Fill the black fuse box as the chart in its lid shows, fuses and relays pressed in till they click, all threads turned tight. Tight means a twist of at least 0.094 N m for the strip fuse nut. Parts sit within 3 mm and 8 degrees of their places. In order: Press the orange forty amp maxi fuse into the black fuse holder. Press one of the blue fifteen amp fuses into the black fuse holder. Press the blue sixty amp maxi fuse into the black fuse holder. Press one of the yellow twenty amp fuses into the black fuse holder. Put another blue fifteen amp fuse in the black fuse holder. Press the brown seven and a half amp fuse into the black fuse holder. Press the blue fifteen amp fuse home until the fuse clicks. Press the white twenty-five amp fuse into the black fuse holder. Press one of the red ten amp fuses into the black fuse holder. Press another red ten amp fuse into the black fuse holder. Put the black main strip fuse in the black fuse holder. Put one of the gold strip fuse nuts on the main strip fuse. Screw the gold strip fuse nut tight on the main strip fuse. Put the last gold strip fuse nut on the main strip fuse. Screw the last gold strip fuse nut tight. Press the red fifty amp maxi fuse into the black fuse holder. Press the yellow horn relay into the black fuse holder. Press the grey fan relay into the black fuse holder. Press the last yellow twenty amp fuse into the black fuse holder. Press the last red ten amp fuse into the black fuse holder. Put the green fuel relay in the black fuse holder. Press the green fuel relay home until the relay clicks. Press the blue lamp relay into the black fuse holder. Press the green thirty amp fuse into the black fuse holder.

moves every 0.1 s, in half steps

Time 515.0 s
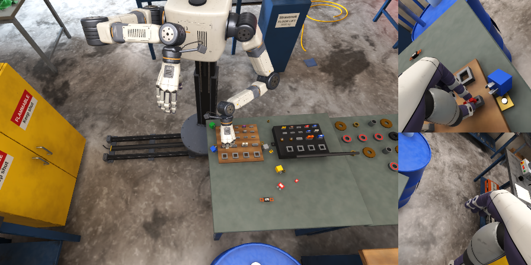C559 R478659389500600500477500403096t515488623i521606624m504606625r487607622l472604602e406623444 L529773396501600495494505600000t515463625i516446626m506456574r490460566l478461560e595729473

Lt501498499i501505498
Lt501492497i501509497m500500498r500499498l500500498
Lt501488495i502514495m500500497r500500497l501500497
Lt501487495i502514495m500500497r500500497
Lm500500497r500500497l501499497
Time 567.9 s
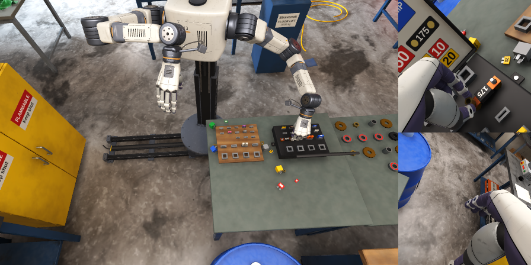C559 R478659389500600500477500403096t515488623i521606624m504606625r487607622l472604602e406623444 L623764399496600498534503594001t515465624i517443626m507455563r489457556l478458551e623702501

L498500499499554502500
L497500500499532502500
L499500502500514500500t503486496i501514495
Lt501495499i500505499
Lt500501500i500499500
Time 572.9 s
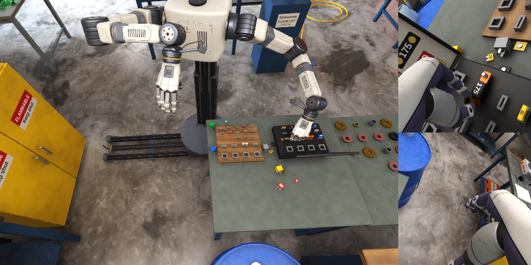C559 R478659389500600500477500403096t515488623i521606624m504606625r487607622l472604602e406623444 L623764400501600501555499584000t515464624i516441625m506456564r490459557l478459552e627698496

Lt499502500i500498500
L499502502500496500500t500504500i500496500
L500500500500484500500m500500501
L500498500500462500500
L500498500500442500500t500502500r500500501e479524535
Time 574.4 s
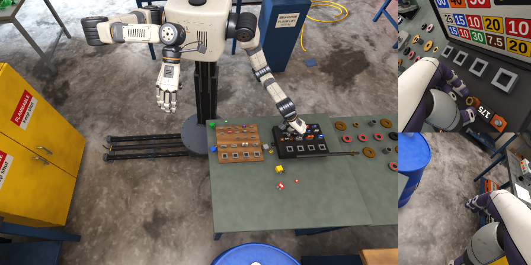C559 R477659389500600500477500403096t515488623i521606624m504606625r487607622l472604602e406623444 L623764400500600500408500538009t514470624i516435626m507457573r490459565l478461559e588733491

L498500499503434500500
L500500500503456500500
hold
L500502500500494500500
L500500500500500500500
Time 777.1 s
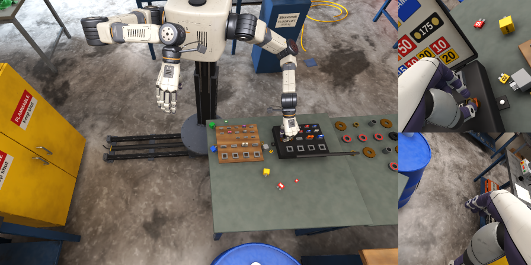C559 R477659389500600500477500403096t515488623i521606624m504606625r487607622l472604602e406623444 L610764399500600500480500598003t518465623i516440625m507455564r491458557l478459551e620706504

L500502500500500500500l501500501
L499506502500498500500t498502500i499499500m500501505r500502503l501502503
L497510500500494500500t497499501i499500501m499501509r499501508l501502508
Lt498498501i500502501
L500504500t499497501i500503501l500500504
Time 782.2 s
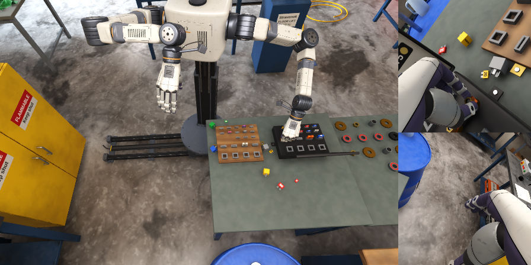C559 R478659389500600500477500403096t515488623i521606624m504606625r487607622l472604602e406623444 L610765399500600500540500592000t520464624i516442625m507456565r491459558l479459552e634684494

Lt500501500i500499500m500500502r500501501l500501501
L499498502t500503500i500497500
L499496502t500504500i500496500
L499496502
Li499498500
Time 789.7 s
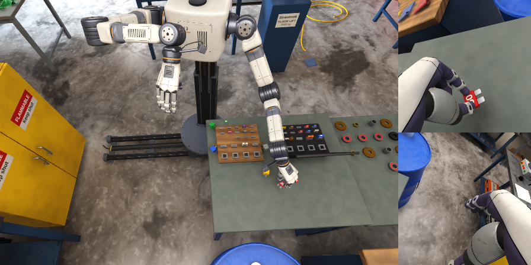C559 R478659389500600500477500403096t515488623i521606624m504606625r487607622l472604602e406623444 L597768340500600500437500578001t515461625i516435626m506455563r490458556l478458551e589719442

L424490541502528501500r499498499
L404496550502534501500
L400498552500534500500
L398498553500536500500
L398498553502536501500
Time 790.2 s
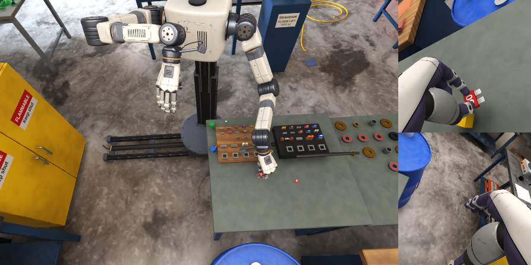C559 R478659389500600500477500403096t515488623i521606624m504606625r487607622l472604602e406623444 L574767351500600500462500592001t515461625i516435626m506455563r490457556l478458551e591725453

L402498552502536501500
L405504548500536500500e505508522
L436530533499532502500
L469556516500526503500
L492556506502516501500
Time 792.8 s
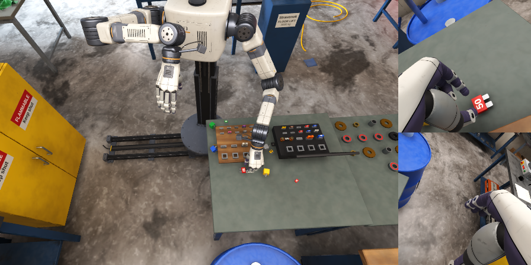C559 R477659389500600500477500403096t515488623i521606624m504606625r487607622l472604602e406623444 L558772361474596500495499600010t515471624i515436625m507457574r490460566l479461559e599724463

L534492497498504558500t500499500
L531494497498502553500t500501500m500500501
L523502498498500543500
L513508497498500527500
L503508500500500513500
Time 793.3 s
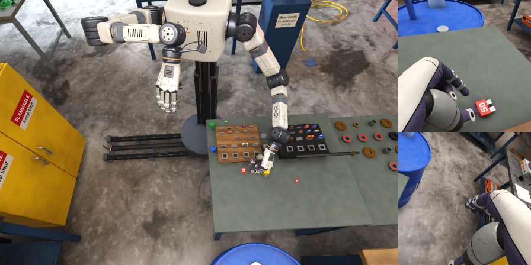C559 R478659389500600500477500403096t515488623i521606624m504606625r487607622l472604602e406623444 L563771360437578498497500600009t515470624i515435626m506457574r490459566l479461559e604721466

hold
hold
L500500500
hold
L493504502500498500500
L480512502
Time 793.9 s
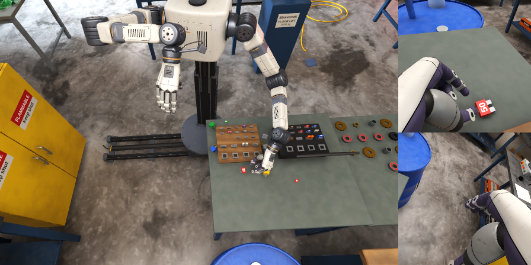C559 R478659389500600500477500403096t515488623i521606624m504606625r487607622l472604602e406623444 L563771360436577498497500600009t515470624i515435626m506457574r490459566l479461559e603722466

L469522503500496500500
L465528502500496500500
L470530501500496500500
L484528500
L496520502
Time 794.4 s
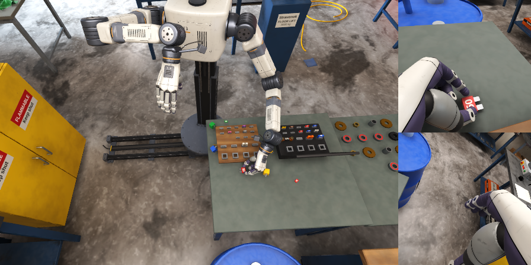C559 R477659389500600500477500403096t515488623i521606624m504606625r487607622l472604602e406623444 L556778361436577496494500600009t515470624i515435626m506457574r490459566l479461559e598725466

hold
hold
Lt499496501i500501500
hold
Lt499496500
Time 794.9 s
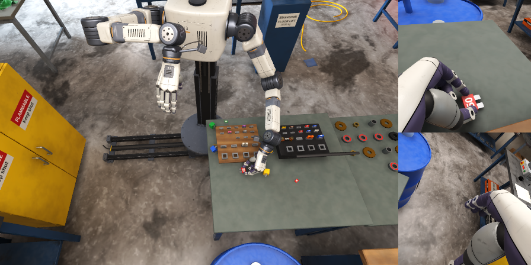C559 R478659389500600500477500403096t515488623i521606624m504606625r487607622l472604602e406623444 L556779361436576496494500600007t516468625i515435626m506457574r490459566l479461559e598726466

L500504500t499494500
Lt499493499
hold
hold
Lt499494498i501507498m500500499r500500499
Lt499488496i501512497m500500497r500500497l500500498
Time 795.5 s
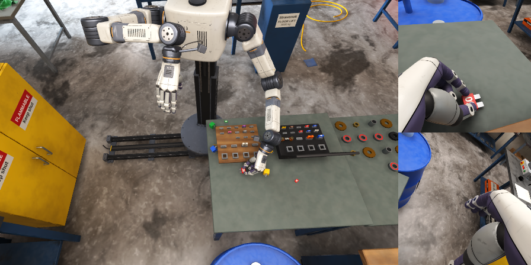C559 R477659389500600500477500403096t515488623i521606624m504606625r487607622l472604602e406623444 L556779361436576496494500600003t517464625i515436626m506457574r490459566l479461559e598726466

Lt500484494i502516495
L500504500m500500497r500500497l501500497
L500496500m500500497r500500497
L500484500m500500497l501499498
L501470498t500487495i502512496m500500497r500500497l500500498
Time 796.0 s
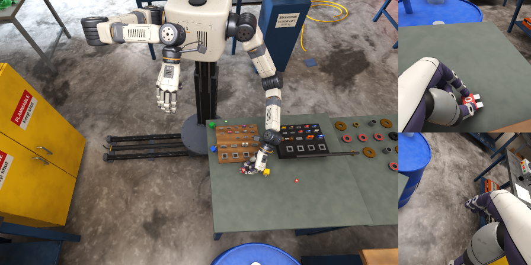C559 R478659389500600500477500403096t515488623i521606624m504606625r487607622l472604602e406623444 L556777361436577496494500600002t516464625i515437625m507456569r490460561l479460555e599725466

L501464498t500491497i501508498m500500497l500500498
L500474500t500493498i501506498m500500497r500499497l500500498
Lm500500497l500499498
Lm500499498
Lr500499499
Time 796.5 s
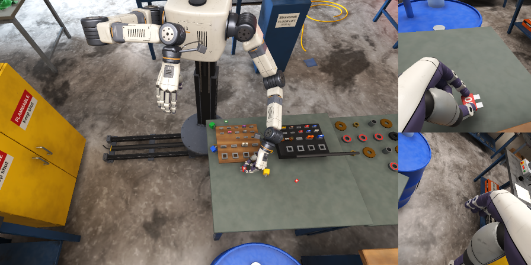C559 R478659389500600500477500403096t515488623i521606624m504606625r487607622l472604602e406623444 L556772361436577496494500600002t515464625i515437625m507456565r490459558l478459553e601724467

L500498500497500500500
L499486502488506495500
L499472504478512489500
L502458507464520483500
L504454514457524480500
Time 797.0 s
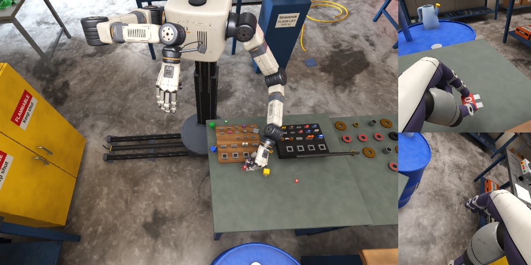C559 R478659389500600500477500403096t515488623i521606624m504606625r487607622l472604602e406623444 L556766361442581487506519598002t515464625i515437625m507455565r490458558l478459552e603723470

L506460521457526477500
L508472525463524479500t501492497i501507498
L511482527467522480500t501493498
L511490530470520480500
L512494533473518480500
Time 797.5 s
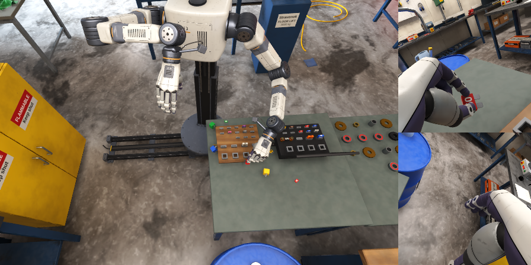C559 R478659389500600500477500403096t515488623i521606624m504606625r487607622l472604602e406623444 L559760368455585471531545583003t515464625i516437625m507455565r490458558l478459552e609720479

L513496534473518480500
L515498536474520478500
L516500540474522478500
L518500541474522475500
L518502544472520474500
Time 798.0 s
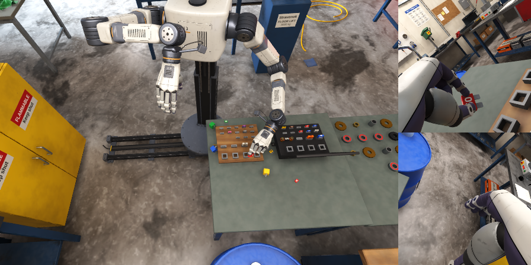C559 R478659389500600500477500403096t515488623i521606624m504606625r487607622l472604602e406623444 L564759378467584457556554563003t515464625i516437625m507455565r490458558l478459552e609721490

L518502547470522470500
L522502549470524467500
L523502553470526462500
L524502556468528458500
L525502560466528453500
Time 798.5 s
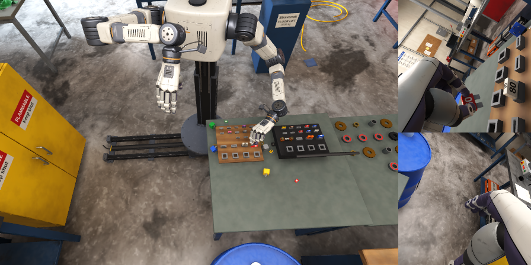C559 R478659389500600500477500403096t515488623i521606624m504606625r487607622l472604602e406623444 L570760392484578440585543532003t515464625i516437625m507455565r490458558l478459552e607720504

L527504561467528452500t501492497
L522518552470528449500t500493498
L513532537473526449500e503484531
L506544518481518461500m500500501e498496514
L501544506488512474500e492506504
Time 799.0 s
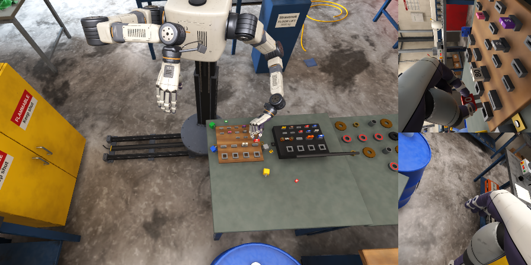C559 R478659389500600500477500403096t515488623i521606624m504606625r487607622l472604602e406623444 L575766401499566425600508506003t515464625i516437625m507455565r490458558l478459552e607716515

L500528500e493506499
L500510500
L500500500500500500500
L500500500
hold
hold
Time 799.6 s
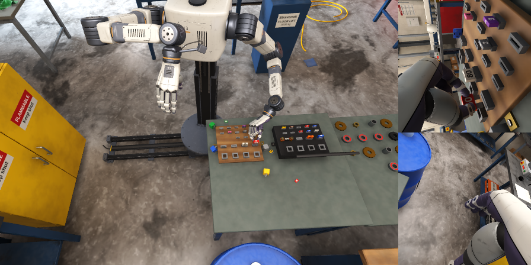C559 R478659389500600500477500403096t515488623i521606624m504606625r487607622l472604602e406623444 L575769401500565424600505504003t515464625i516437625m507455565r490458558l478459552e606717515

L501506498500498497500
L501512498498498496500
L500514500
L498512499
hold
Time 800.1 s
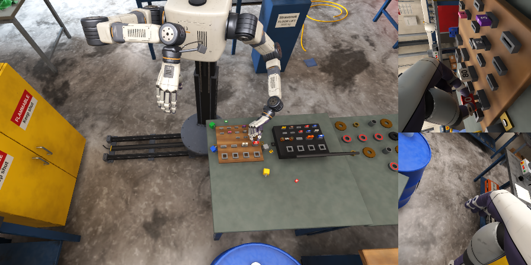C559 R477659389500600500477500403096t515488623i521606624m504606625r487607622l472604602e406623444 L575771401502564423600503505002t514464624i516436625m507455565r490458558l478459552e604718515

hold
hold
hold
L502506501
L502512501i501507499
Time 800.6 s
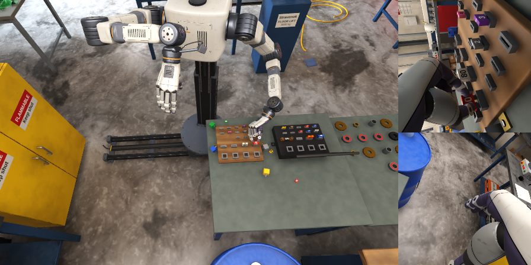C559 R478659389500600500477500403096t515488623i521606624m504606625r487607622l472604602e406623444 L575772401502564423600503505002t515463624i516436625m507455565r490458558l478459552e604718515

L500510500t501497499i501505499m500500502r500500502l500500502
L500504500501500498500t501504500i500501500m499499504r500500504l500500503
Lt500508500i499498500m499500505r500501504l500501503
Lt500509500i499497500r500503504l501502504
Lt500506500m500500502r500502504
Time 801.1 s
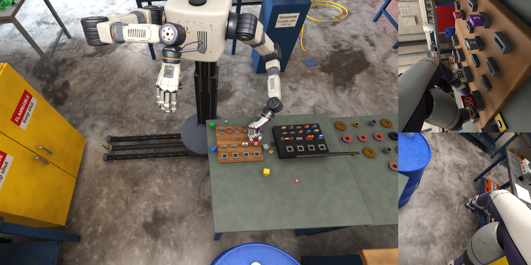C559 R478659389500600500477500403096t515488623i521606624m504606625r487607622l472604602e406623444 L575773401502564423600503505009t515470624i515435626m506455570r490460562l478461556e604718514

Lm500500502l501501503
Lm500500502
L500498500r500499501
L500482500500498503500m500500502r500499501l500499501
L501466498503494505500
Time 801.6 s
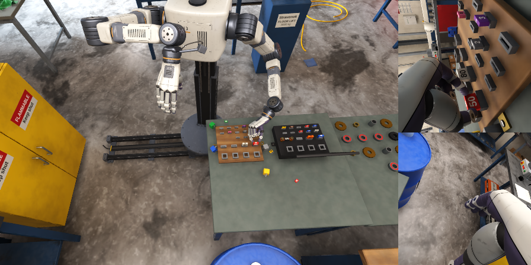C559 R478659389500600500477500403096t515488623i521606624m504606625r487607622l472604602e406623444 L575771401502565424600504506012t515472624i515434625m506456573r490460566l479461559e604718515

L501470496513484519500m500501501
L501482493523470532500t500499500i500501500m500501501
L502486491528460539500t500495499i500505499m500501500r500500499l500500499
L502488491528456539500t500499500i500501500m500500501r499500500l500501500
L501490493527454536500t500495499i500505499m500500499r500500499l500500499
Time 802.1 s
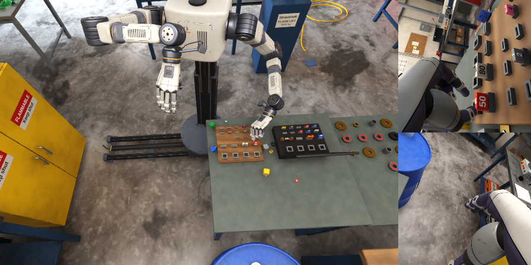C559 R478659389500600500477500403096t515488623i521606624m504606625r487607622l472604602e406623444 L575767400502580440587528540008t515470624i515436625m506457574r490460566l479461559e605717515

L501490493530454533500t500501500i500499500m500500501r500500501l500500501
L501490493531450531500e468524504
L501490490528448529500m500500501e437544507
L501490490529446524500e413554501
L501490490530446523500l500500499e402558489
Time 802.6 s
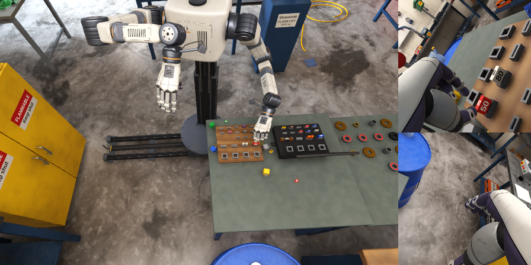C559 R478659389500600500477500403096t515488623i521606624m504606625r487607622l472604602e406623444 L576764398501593464550530581009t515471624i515436625m506457575r490460566l478461560e593725516

L501492493530444520500e416548479
L501494493531444516500e448532472
L503492490529444512500e478520464
L503494490528446507500e483518458
L504502493522458505500e488514464
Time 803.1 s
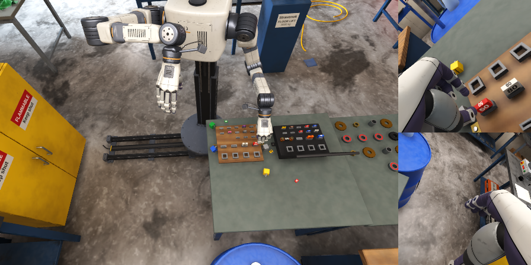C559 R478659389500600500477500403096t515488623i521606624m504606625r487607622l472604602e406623444 L576763397500599488506512599009t515471624i515436625m506457575r490460566l478461559e580734507

L501508496516472503500e499506476
L500508500507486501500e505502488
Le503500497
hold
hold
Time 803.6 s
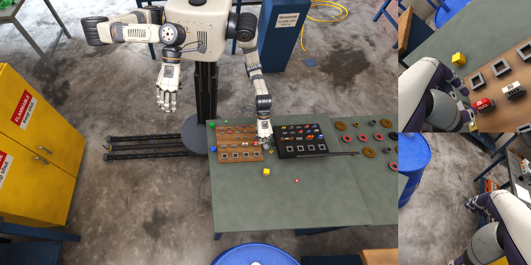C559 R478659389500600500477500403096t515488623i521606624m504606625r487607622l472604602e406623444 L576764397500600495492505600009t515471624i515436625m506457575r490460566l478461559e580735504

L494518498501500498500
L490536497
L490540497501500498500
L496532499
L499518502
